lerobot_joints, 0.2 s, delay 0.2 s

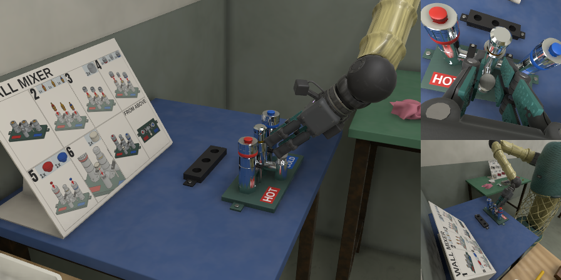R joints 108 18 58 119 43 66 111, 716 89 951, 70 11 -71, 15 -99 0, 24. Torso joints 675. Camera 335 876 1390, 52 -73 -45, -82 -58 -1
{"j1.pos": 107.9, "j2.pos": 17.7, "j3.pos": 57.9, "j4.pos": 118.9, "j5.pos": 42.9, "j6.pos": 66.5, "j7.pos": 110.8, "grip.pos": 21, "t1.pos": 674.6}

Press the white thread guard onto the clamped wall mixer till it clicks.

{"j1.pos": 107.3, "j2.pos": 17.6, "j3.pos": 57.6, "j4.pos": 118.7, "j5.pos": 42.1, "j6.pos": 66.5, "j7.pos": 111.2, "grip.pos": 0, "t1.pos": 674.6}
